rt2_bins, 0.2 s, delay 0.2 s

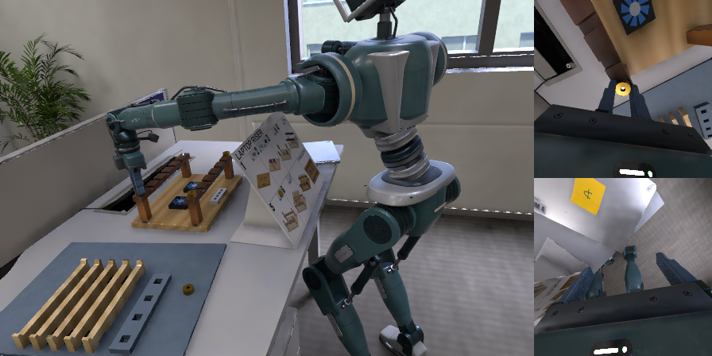R 326 -133 209, 0 0 -100, 0 -100 0, 110. L 439 606 127, 0 0 -100, -100 7 0, 24. Base. Camera -602 930 605, 71 -55 -43, -64 -76 -9

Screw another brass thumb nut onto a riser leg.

0 128 128 128 128 128 128 0 129 128 128 128 128 44 217 128 128 128
